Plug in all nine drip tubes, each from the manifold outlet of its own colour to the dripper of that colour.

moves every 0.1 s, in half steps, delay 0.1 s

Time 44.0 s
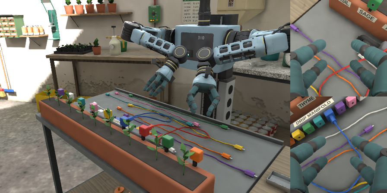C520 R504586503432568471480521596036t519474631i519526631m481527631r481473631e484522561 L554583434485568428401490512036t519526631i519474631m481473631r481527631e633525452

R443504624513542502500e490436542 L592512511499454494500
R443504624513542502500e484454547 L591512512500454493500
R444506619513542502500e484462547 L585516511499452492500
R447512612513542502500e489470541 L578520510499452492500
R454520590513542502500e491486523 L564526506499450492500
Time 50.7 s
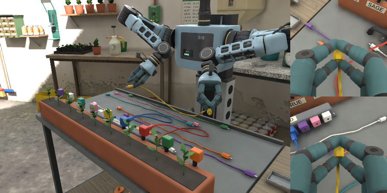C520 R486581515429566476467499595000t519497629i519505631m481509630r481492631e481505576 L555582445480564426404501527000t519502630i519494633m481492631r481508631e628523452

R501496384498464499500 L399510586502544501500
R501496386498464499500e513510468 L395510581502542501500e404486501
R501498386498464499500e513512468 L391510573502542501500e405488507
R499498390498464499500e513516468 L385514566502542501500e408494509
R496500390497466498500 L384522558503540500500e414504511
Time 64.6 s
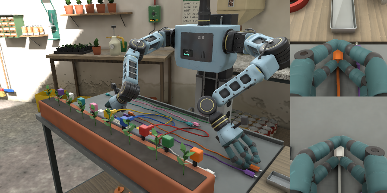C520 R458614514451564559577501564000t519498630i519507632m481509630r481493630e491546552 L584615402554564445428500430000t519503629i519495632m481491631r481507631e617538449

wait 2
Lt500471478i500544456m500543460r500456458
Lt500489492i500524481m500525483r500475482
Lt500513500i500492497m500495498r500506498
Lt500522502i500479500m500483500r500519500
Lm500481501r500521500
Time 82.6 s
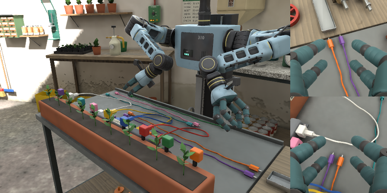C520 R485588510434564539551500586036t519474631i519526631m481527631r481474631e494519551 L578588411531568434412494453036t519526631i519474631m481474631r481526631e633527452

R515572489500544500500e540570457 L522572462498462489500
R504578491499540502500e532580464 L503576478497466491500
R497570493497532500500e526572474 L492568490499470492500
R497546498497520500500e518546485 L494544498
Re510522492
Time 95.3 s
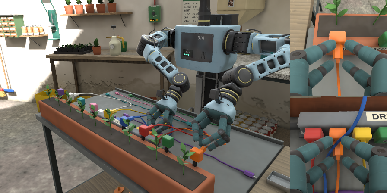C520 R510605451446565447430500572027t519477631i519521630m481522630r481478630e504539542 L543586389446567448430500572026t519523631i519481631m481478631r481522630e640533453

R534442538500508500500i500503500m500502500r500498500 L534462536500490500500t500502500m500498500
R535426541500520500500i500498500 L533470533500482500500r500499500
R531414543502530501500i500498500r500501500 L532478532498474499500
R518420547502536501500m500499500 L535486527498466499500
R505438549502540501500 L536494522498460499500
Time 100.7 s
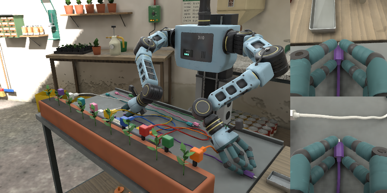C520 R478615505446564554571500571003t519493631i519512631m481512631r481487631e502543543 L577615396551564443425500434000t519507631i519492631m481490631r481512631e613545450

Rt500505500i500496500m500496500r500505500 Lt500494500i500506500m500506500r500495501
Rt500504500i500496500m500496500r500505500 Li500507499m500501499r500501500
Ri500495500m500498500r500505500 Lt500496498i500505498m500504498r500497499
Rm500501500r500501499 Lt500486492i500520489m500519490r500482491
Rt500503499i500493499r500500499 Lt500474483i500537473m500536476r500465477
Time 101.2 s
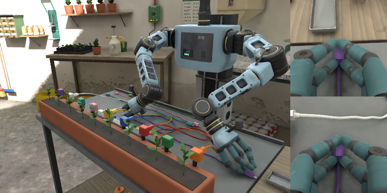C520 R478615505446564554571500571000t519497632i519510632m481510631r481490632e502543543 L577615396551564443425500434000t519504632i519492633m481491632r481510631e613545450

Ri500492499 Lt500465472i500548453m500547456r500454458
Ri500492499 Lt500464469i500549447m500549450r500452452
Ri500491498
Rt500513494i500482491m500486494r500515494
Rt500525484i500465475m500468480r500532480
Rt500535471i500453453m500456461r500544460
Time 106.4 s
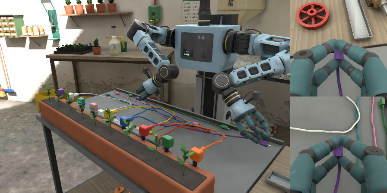C520 R498597523439565545560501580000t519499631i519507633m481507630r481491631e495519551 L599599419543564437418500443000t519501630i519493632m481493631r481509631e650539458

R563468578501476498500e520440509 L545462565500524500500
R530454555501468498500e512434521 L498448535500532500500
R485438519503462500500e495434538 L451434507500538497500
R446430487502458497500e481438555 L421426491500540497500
R418428467501456498500 L406424491500542497500
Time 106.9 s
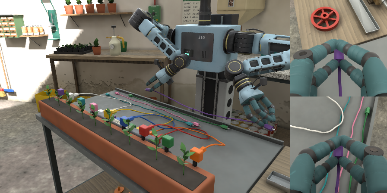C520 R506589534431565531541500591000t519499631i519507633m481507630r481491631e495506556 L602589428529565429408500462000t519501630i519493632m481493631r481509631e660539464

R405430465501456498500 L399426498500544500500
R404442477500458500500 L395442517500542500500
R408458489500462500500 L392458537499538502500
R414476501500466500500e453492582 L388480556499534502500e414472452
R415490509499470502500e454502580 L390496570500530500500
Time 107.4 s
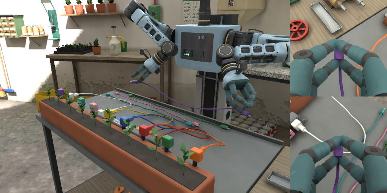C520 R487577528426566510513499599000t519499631i519507633m481507630r481491631e487498574 L580577430508565424400501490000t519501630i519493632m481493631r481509631e649535457

R418498516499472502500 L395504581500526500500
R419502522499474502500 L401508590500524500500
R421504523500474500500e456524591 L402510592502524501500
R422504524500474500500e449546598 L398510590502526501500e369478485
R421504523500474500500e447564607 L394510585502526501500e366460497
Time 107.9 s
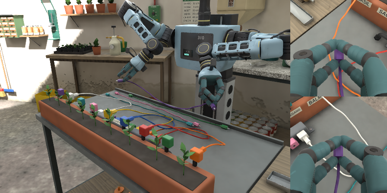C520 R469576531425566495493499600000t519499631i519507633m481507630r481491631e478501593 L558578447494564424400501509000t519501630i519493632m481493631r481509631e623530450

R421504523500476500500e455574610 L392510581502526501500e366448511
R421506523500476500500e467578611 L394510579502524501500e368444525
R421504523499476502500e477582610 L394510579502524501500m500548450e375460532
R421504523499476502500e489580607 L394510579500524500500e383480535
R421504523499476502500e500578602 L394510579502526501500e392498539
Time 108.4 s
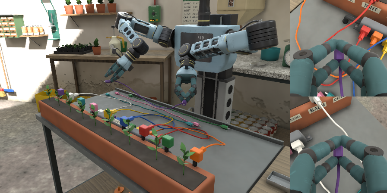C520 R454578534427567483477499597000t519499631i519507633m481507630r481491631e471514611 L538580462482565426403501524000t519501630i519493632m481493631r481509631e601522453

R421504523499476502500e508570593 L395510578502526501500
R421504523499474502500 L395510578502526501500
R421502523500474500500 L395510578502526501500
R422502521500474500500 L395510578500526503500
R423502519500476500500 L395510578500526503500
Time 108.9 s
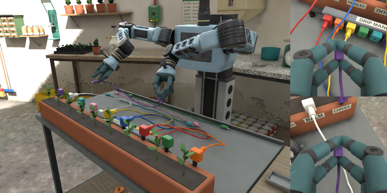C520 R436579539432567469458499591000t519499631i519507633m481507630r481491631e474528633 L513583481468565431409501543000t519501630i519493632m481493631r481509631e576523465

R424504518497476500500 L393510577500526503500
R425506513497476500500 L394516572502526501500
R427508510498476499500 L394524565502526501500
R430512500500476500500 L406542544502526501500
R434518490500476500500 L419560519500526503500
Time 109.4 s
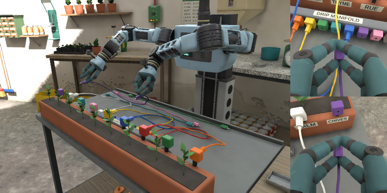C520 R419581542439567458443500582000t519499631i519507633m481507630r481491631e476532637 L490587497457565438418501557000t519501630i519493632m481493631r481509631e562528478

R443522477499476502500 L437576493500524503500
R455526471499480502500 L453584477500520503500
R467522470499484502500e482502463 L466578472502516501500
R477520474500488500500e484508467 L477564474502514501500
L488540479
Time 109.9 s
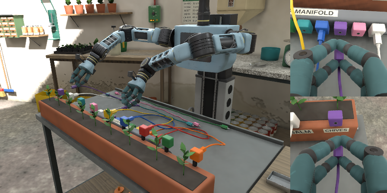C520 R408586538446567449432500573000t519499631i519507633m481507630r481491631e473531631 L477602496448565445427500568000t519501630i519493632m481493631r481509631e560536481

R496504492 L496520488
hold
R504498498499500502500
hold
hold
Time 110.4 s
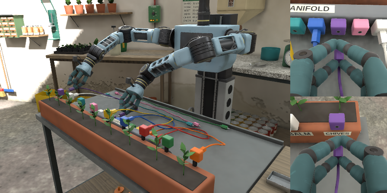C520 R407587536447567448430500571000t519499631i519507633m481507630r481491631e472532630 L476606494446565446429500571000t519501630i519493632m481493631r481509631e560538480

hold
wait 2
R507498500 L504498498
R508498499 L505500496
hold
hold
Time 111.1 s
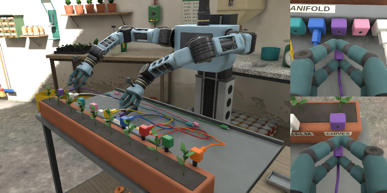C520 R407587536447567448430500571000t519499631i519507633m481507630r481491631e473532630 L476606494446565446429500571000t519501630i519493632m481493631r481509631e560538480

hold
hold
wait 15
R495498494 L498498496
R488498486 L491498491
R482498480 L484498484500502500500
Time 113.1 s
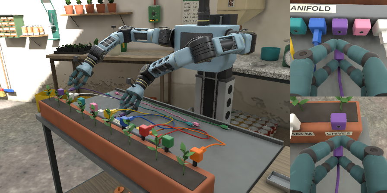C520 R407587536447567448430500571000t519499631i519507633m481507630r481491631e472532630 L476606493446565446429500571000t519501630i519493632m481493631r481509631e560538480

R480498479501500498500 L481498482
R482498480 L484498481
R484498481 L485500482
R487500481 L485500482
R485502480 L484502481
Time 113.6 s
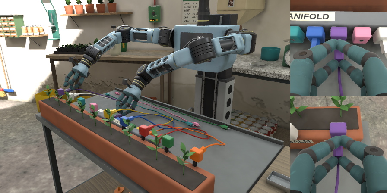C520 R402587531448567448430501571000t519499631i519507633m481507630r481491631e470531623 L472606490446565447430500571000t519501630i519493632m481493631r481509631e560539480

R485502480 L482502480
R482502477 L480504476
R478504475 L478506472
R477506474 L476508471
R479508478
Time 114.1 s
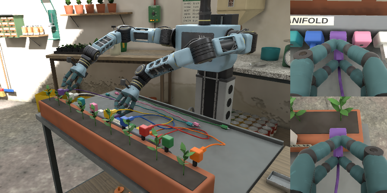C520 R401587530448568448430500572000t519499631i519507633m481507630r481491630e469531619 L470606488446566447430500571000t519501630i519493632m481493631r481509631e559540482

R484506481 L482506480
R489504488 L488504486
R497502493 L495502494
R503500500 L503500500
R508498503 L508498506
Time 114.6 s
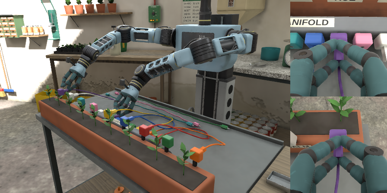C520 R401587530448568449430500571000t519499631i519507633m481507630r481491630e469531620 L470606488447566447430500571000t519501630i519493632m481493631r481509631e559540481

R508498503 L510498507
hold
hold
hold
R506498502
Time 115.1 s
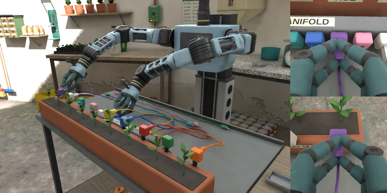C520 R401587530447568448430500571000t519499631i519507633m481507630r481491630e469531622 L470606488446565447430500571000t519501630i519493632m481493631r481509631e560539480

hold
hold
hold
R508498503
R508498506
hold
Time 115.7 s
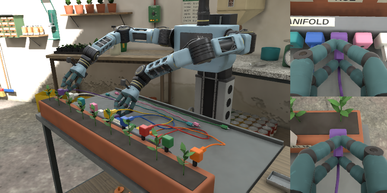C520 R401587530447567448430500571000t519499631i519507633m481507630r481491630e470531622 L470606488446565447430500571000t519501630i519493632m481493631r481509631e560539480

hold
hold
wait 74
R508496503i500451448 L505498503
R506496502t500528477i500456458m500461465r500541464 L503498502t500472478i500544459m500543461r500458463
Rt500506493i500480484m500483488r500518488 Lt500494493i500520485m500519486r500481487
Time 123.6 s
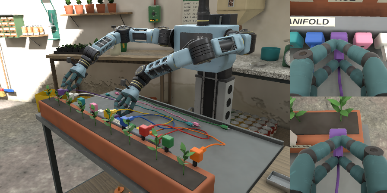C520 R401587530447567448430500571000t519499631i519507633m481507630r481492630e470531622 L470606488446565447430500571000t519501630i519493632m481493631r481509631e560539480

R508494506t500481500i500510497m500511500r500490500 L507496505t500519500i500489498m500489499r500510499
R519482515t500476501i500519499m500519501r500482501 L517484514t500523501i500480499m500481500r500518500
R529470528m500522501r500479501 L529468528m500478500r500520501
R536462532500504500500i500513501m500513501r500487501 L536454535500496500500t500510501i500487501m500486501r500513501
R536464532500508500500t500497500m500505500r500496500 L538444536500492500500m500495500r500504500
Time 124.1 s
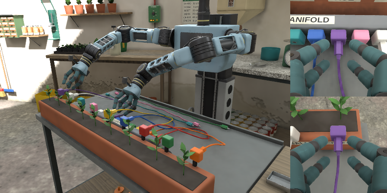C520 R404583533447567448430500572033t519474631i519524631m481527631r481473631e471531627 L474602492446565447430500571033t519525631i519476631m481473631r481526631e560536479

R533470530502518501500 L539428535500482500500m500501500
R532476532502526501500m500499500 L545414534498472499500m500501500
R537484538502536501500 L555418526498464499500
R544490545499542502500 L568434518498458499500
R551496553499546502500 L579456506500456500500
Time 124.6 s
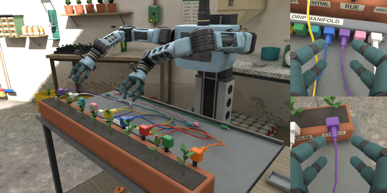C520 R411579541438567460445500584036t519474631i519526631m481526631r481473631e474532634 L484587497457565437418500557036t519526631i519474631m481473631r481527631e560529481

R555502558499548502500 L587474497500454500500e500484503
R555506561500548503500 L590488490498452499500e502476504
R556510563502548501500e506500512 L592496486500452497500e501466508
R557510564502548501500 L594500485500452497500e503458509
R557512564502548501500 L594502485498452499500e505454511
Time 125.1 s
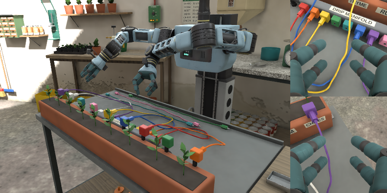C520 R422580554427566482476500597036t519474631i519526631m481526631r481473631e477533638 L502584495479565427404500528036t519526631i519474631m481473631r481527631e561523481

R557512564502548501500 L595502483498452499500e506452512
R557512564502550501500 L594504485498452499500e508450513
R557512564502550501500 L595502483500452497500e511446515
R557512564502550501500 L595502483500452497500e513446516
R557512564502548501500 L595502483501452498500e517448514
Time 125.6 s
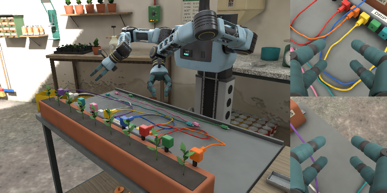C520 R434583568424565508511500599036t519474631i519526631m481526631r481473631e477534638 L521585492504564424400500495036t519526631i519474631m481473631r481527631e563512483

R556512563503548500500 L593502482500452500500e518462503
R554516562503548500500 L590506482500452500500e518478491
R552520558503548500500 L587510483500452500500
R545530551502548501500 L577520483498452499500
R537540541502548501500 L565532484500454497500
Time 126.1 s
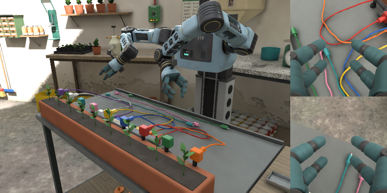C520 R445587581431564533543500590036t519474631i519526631m481526631r481473631e476534637 L540587488528564429407500463036t519526631i519474631m481473631r481527631e567508482

R523558526500548500500 L542556485500454497500
R511574512501546498500 L522572486500458500500
R502576501501540498500 L506576487500464500500
R498568496500530500500 L501566491500472500500
R501542496500518500500 L501542496500482500500
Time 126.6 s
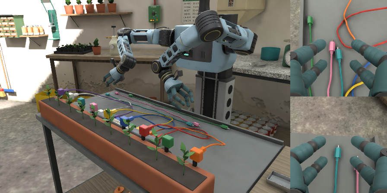C520 R447600584444564553568500573036t519474631i519526631m481526631r481473631e470536625 L545600485548564440421501438036t519526631i519474631m481473631r481527631e564518479

R503520500 L501522498
L503506500
hold
hold
hold
hold
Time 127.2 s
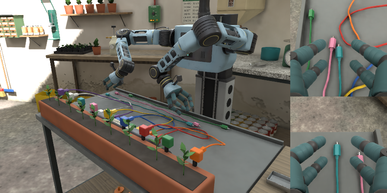C520 R447603584446564555571500570036t519474631i519526631m481526631r481473631e470537623 L545603485550564442424501435036t519526631i519474631m481473631r481527631e563520479

hold
R501498498
hold
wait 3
R497512505t500505500i500496500m500496500r500505500 L507514493500498503500t500495500i500505500m500505500r500496500
R491526509 L509528487500496503500
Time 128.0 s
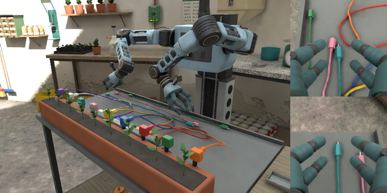C520 R447603584446564554571500571036t519474631i519526631m481526631r481474631e470537623 L545603485550564442424501435035t519526631i519474631m481474631r481526631e563520479

R488538511499502502500t500505500i500496500m500496500r500505500 L513542482500494503500t500495500i500505500m500505500r500496500
R489542509t500505500i500496500m500496500r500505500e497506491 L511546481500494500500t500495500i500505500m500505500r500496500
R491542509t500505500i500496500m500496500r500505500 L511544484t500495500i500505500m500505500r500496500
R494536505t500505500i500496500m500496500r500505500 L508538489499496502500t500495500i500505500m500505500r500496500
R498528503t500505500i500496500m500496500r500505500 L507530493t500495500i500505500m500505500r500496500
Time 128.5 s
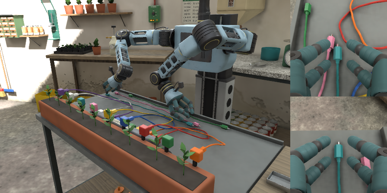C520 R444611586446564555572500570021t519483631i519520631m481520631r481481631e469539622 L546611482552564443426500433019t519517631i519482631m481481631r481520631e563525478

R502518501t500505500i500496500m500496500r500505500 L504520498t500495500i500505500m500505500r500496500
R502510501t500505500i500496500m500496500r500505500 L504510501t500495500i500505500m500505500r500496500
Rt500505500i500496500m500496500r500505500 Lt500495500i500505500m500505500r500496500
Rt500505500i500496500m500496500r500505500 L505500503t500495500i500505500m500505500r500496500
Rt500505500i500496500m500496500r500505500 Lt500495500i500505500m500505500r500496500
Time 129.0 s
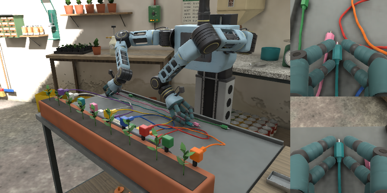C520 R443615586446564555572501570007t519490631i519514631m481514631r481488631e469540621 L547615481552564444427499432004t519510631i519489631m481488631r481515631e562527478

Rt500505500i500496501m500496501r500505500 Lt500495500i500505500m500505500r500496501
Ri500496501m500496501r500505500 Li500505500m500505500r500496501
Ri500495500m500495500r500506500 Lm500505500r500496501
Rt500502500i500494500m500499500r500501500 Lt500494497i500507497m500507497r500494497
R502500501t500505499i500493499m500500499r500501499 Lt500482490i500525485m500525485r500476486
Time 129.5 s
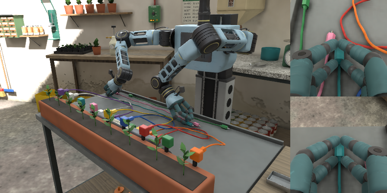C520 R444615586446564554571501570000t519495632i519509632m481511632r481491632e469540621 L547615482552564444427499432000t519506632i519493632m481491632r481511632e562527478

Rt500505499i500493499 Lt500471480i500540467m500540468r500460469
Rt500503499m500498499r500503499 Lt500464470i500547450m500547451r500453453
Rt500511494i500482491m500483493r500517492 Lt500465471r500453453
Rt500524485i500465475m500466479r500535477 Lt500466472
Rt500534473i500453454m500454459r500546457
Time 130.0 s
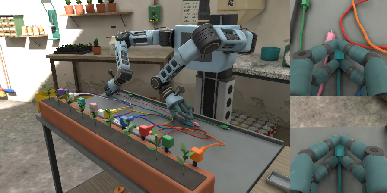C520 R444615586446564555572501570000t519497631i519507632m481510631r481493631e469540621 L547615482552564444427500432000t519502630i519494631m481493631r481509631e562527478

Rt500535470i500452448m500452453r500548451
Rr500547450
Rm500453453
hold
R503488500 L503490500
R506468502 L503468502
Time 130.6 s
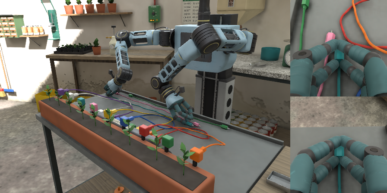C520 R444614586446564555572500570000t519499630i519507632m481509631r481493631e469540621 L547615482552564444427499432000t519502630i519494631m481493631r481509631e562527478

R509446501 L505448506
R512432504 L508434510500502500500
R521430512500494500500 L516432516500506500500
R532434527500486500500 L528436527500514500500
R541440536500474500500 L539442539501524498500
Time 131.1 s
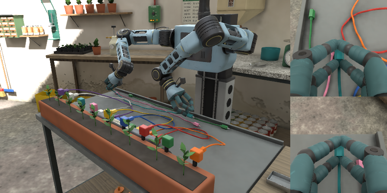C520 R446602587445565552569501572000t519499630i519507632m481509631r481493631e472537629 L549603484549565442424499435000t519502630i519494631m481493631r481509631e566518477

R545446541501464498500 L546446546501534498500
R531444519501458498500 L532444535500542500500
R503438482503454500500 L503438509500544500500
R477430450502454501500 L470430479500546500500
R465426432502454501500 L446426455501546498500
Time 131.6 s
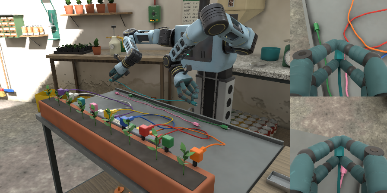C520 R450590588433565534545500589000t519499630i519507632m481509631r481493631e480537643 L552590489531565431409499459000t519502630i519494631m481493631r481509631e570507478

R468426431500454500500 L432430448500546497500
R480434435500456500500 L428440452498546499500
R489446429500458500500 L431454466497546500500
R493462415500458500500 L436472477499544502500
R499476397500456500500e473468452 L441488486500542500500
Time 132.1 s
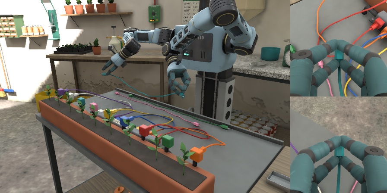C520 R444577573426566513516499599000t519499630i519507632m481509631r481493631e478535641 L537578480508565424400500490000t519502630i519494631m481493631r481509631e577500476

R506490383500454500500 L444500493500542500500
R514500375498452499500 L444508500500542500500
R519506372498452499500 L445514506500544503500
R522508371498452499500 L444518510500546503500
R522510371498452499500 L443520512502546501500
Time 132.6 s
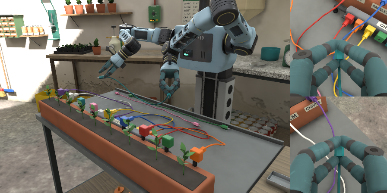C520 R445577549426566490486499599000t519499630i519507632m481509631r481493631e473529630 L525579480487565425402501517000t519502630i519494631m481493631r481509631e577500476

R523510370498452499500 L444522510502546501500
R522510371498452499500 L447524509502544501500e496506499
R519510372498452499500 L450526509502542501500
R518512373498452499500e491488433 L453530508502540501500
R511514386497454498500 L457542506502540501500
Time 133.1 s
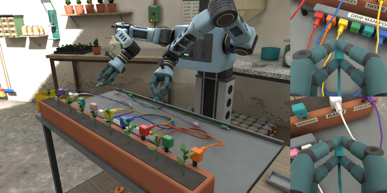C520 R449579519435567464451499587000t519499630i519507632m481509631r481493631e468526611 L512585482463565434413500549000t519502630i519494631m481493631r481509631e575502476

R502516406498460499500 L457558502502542501500
R492520431498466499500 L462576498502540501500
R483522451498474499500 L467588494502532501500
R478524465498480499500 L466586489502522501500
R475524473 L455570484502514501500
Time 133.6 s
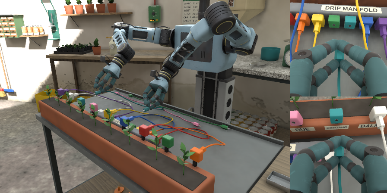C520 R447583504445567451433500575000t519499630i519507632m481509631r481493631e468526605 L503597482448565445427500568000t519502630i519494631m481493631r481509631e573508474

R479522478498492499500 L446550479
R482516480 L443534480
R489512488 L455522484e479524512
hold
hold
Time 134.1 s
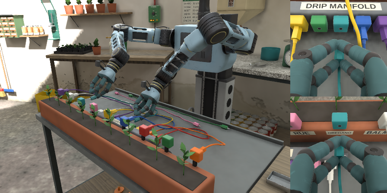C520 R443587500448567448430501571000t519499630i519507632m481509631r481493631e467528602 L492607478446566447430500571000t519502630i519494631m481493631r481509631e567517475

R503498500 L500500500500500500500
hold
hold
hold
hold
hold
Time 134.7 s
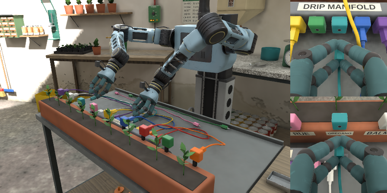C520 R443587500448567448430501571000t519499630i519507632m481509631r481493631e467528602 L492607478446566447430500571000t519502630i519494631m481493631r481509631e567517476

R495498494 L495498494
R488498486500500503500 L488496486e502516490
R482498480 L481496482e506520485
R480498479 L480498479e507524483
R482500480 L483500479
R485500482 L484500481
